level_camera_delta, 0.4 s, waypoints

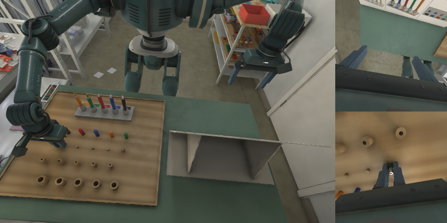R -363 595 255, 0 100 1, -100 0 5, 13. L 327 377 429, 0 100 0, -100 0 6, 110. Base. Camera 1420, 7 80 59, 100 -9 0

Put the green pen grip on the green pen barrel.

R505384509500500500487 B500500500
